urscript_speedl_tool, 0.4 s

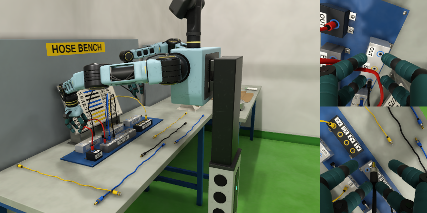R -147 291 1472, 21 97 10, 48 -1 -87, 40, tips 19 -28 131, 19 28 131, -19 10 132, -19 -9 132. L -429 424 1215, 5 98 19, -99 2 17, 18, tips 19 18 131, 19 -16 131, -19 -18 131, -19 18 131. Base. Camera 574, -1 25 97, 100 2 0

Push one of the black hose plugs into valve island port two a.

speedl(in_tool([-0.111, 0.067, 0.079, -0.08, -0.45, 0.55]), a=5) # right
rq_move(164) # right
set_thumb([0.000, 0.000, 0.000]) # right
set_index([0.000, 0.000, 0.000]) # right
set_middle([0.000, 0.000, 0.000]) # right
set_ring([0.000, 0.000, 0.000]) # right
speedl(in_tool([0.218, -0.132, -0.089, 0.03, 0.45, 0.24]), a=5) # left
rq_move(209) # left
set_thumb([0.000, 0.000, 0.000]) # left
set_index([0.000, -0.002, 0.001]) # left
set_middle([0.000, 0.000, 0.000]) # left
set_ring([0.000, 0.000, 0.000]) # left
set_base([0.000, 0.000, 0.000])
